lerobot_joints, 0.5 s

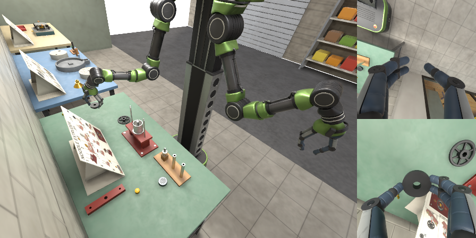R joints 9 8 94 -26 -71 -139, 557 -341 145, 1 -1 -100, -66 75 -1, 51, tips 0 -35 145, 12 33 147, -12 33 146. L joints 88 25 113 -11 -99 -168, 83 743 381, 0 0 -100, -26 97 0, 30, tips 0 24 146, 12 -23 147, -12 -23 147. Torso joints 717. Base. Camera 787 679 856, -55 -52 -65, -74 67 9
{"right_j1.pos": 8.9, "right_j2.pos": 8.0, "right_j3.pos": 94.2, "right_j4.pos": -25.9, "right_j5.pos": -70.8, "right_j6.pos": -138.8, "right_grip.pos": 40, "right_thumb_x.pos": 0.0, "right_thumb_y.pos": -34.8, "right_thumb_z.pos": 144.9, "right_index_x.pos": 11.5, "right_index_y.pos": 33.5, "right_index_z.pos": 146.5, "right_middle_x.pos": -11.5, "right_middle_y.pos": 32.9, "right_middle_z.pos": 146.3, "left_j1.pos": 87.6, "left_j2.pos": 25.3, "left_j3.pos": 112.6, "left_j4.pos": -11.0, "left_j5.pos": -98.8, "left_j6.pos": -168.2, "left_grip.pos": 24, "left_thumb_x.pos": 0.0, "left_thumb_y.pos": 24.5, "left_thumb_z.pos": 145.8, "left_index_x.pos": 11.5, "left_index_y.pos": -22.7, "left_index_z.pos": 146.5, "left_middle_x.pos": -11.5, "left_middle_y.pos": -22.7, "left_middle_z.pos": 146.5, "t1.pos": 716.8, "forward.pos": 0.0, "left.pos": 0.0, "turn_left.pos": 0.0}

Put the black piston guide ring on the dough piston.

{"right_j1.pos": -6.4, "right_j2.pos": 4.7, "right_j3.pos": 108.8, "right_j4.pos": -27.6, "right_j5.pos": -84.0, "right_j6.pos": -138.3, "right_grip.pos": 29, "right_thumb_x.pos": 0.0, "right_thumb_y.pos": -21.6, "right_thumb_z.pos": 142.2, "right_index_x.pos": 11.5, "right_index_y.pos": 22.4, "right_index_z.pos": 144.5, "right_middle_x.pos": -11.5, "right_middle_y.pos": 22.5, "right_middle_z.pos": 144.4, "left_j1.pos": 87.6, "left_j2.pos": 25.3, "left_j3.pos": 112.6, "left_j4.pos": -11.0, "left_j5.pos": -98.8, "left_j6.pos": -168.1, "left_grip.pos": 24, "left_thumb_x.pos": 0.0, "left_thumb_y.pos": 24.5, "left_thumb_z.pos": 145.7, "left_index_x.pos": 11.5, "left_index_y.pos": -22.8, "left_index_z.pos": 146.5, "left_middle_x.pos": -11.5, "left_middle_y.pos": -22.9, "left_middle_z.pos": 146.5, "t1.pos": 716.8, "forward.pos": 0.0, "left.pos": 0.0, "turn_left.pos": 0.0}
